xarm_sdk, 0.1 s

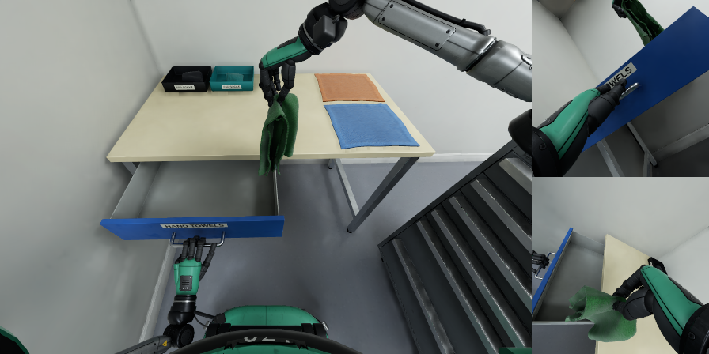R 569 -18 1054, 1 7 -100, 34 94 7, 3, tips 12 34 125, 21 50 126, 5 53 128, -12 47 122, -28 49 109. L 350 208 653, 86 1 -51, -51 1 -86, 0, tips 64 -96 79, 24 -85 107, 5 -84 111, -13 -82 107, -24 -37 54. Base. Head 0 44. Camera 135 -1 1296, 63 0 -78, 0 -100 0
right.set_servo_cartesian([569.4, -18.4, 1053.8, 176.2, -0.5, 159.9])
right.set_gripper_position(23)
right.move_thumb(12.1, 33.9, 124.8)
right.move_index(21.3, 50.4, 125.7)
right.move_middle(4.5, 52.6, 127.6)
right.move_ring(-12.4, 47.5, 122.1)
right.move_little(-27.6, 48.7, 108.8)
left.set_servo_cartesian([349.8, 207.9, 653.4, -120.4, 0.9, -90.1])
left.set_gripper_position(0)
left.move_thumb(64.4, -95.7, 79.5)
left.move_index(24.1, -85.4, 107.1)
left.move_middle(4.5, -84.4, 111.3)
left.move_ring(-12.5, -81.8, 107.4)
left.move_little(-23.6, -37.2, 54.3)
base.move(0.0, 0.0, 0.0)
head.move(0.1, 44.0)

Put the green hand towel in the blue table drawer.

right.set_servo_cartesian([567.6, -17.8, 1055.1, 176.3, -0.4, 159.9])
right.set_gripper_position(3)
right.move_thumb(21.2, 78.0, 101.5)
right.move_index(18.3, 25.7, 112.7)
right.move_middle(5.1, 35.6, 118.2)
right.move_ring(-12.3, 47.1, 121.9)
right.move_little(-27.6, 48.6, 108.7)
left.set_servo_cartesian([340.2, 210.8, 653.6, -119.3, 0.5, -89.8])
left.move_index(23.0, -80.4, 104.5)
left.move_middle(4.5, -84.4, 111.2)
left.move_ring(-12.9, -78.8, 106.0)
left.move_little(-23.7, -37.5, 54.9)
base.move(0.1, 0.0, 0.0)
head.move(0.0, 44.0)
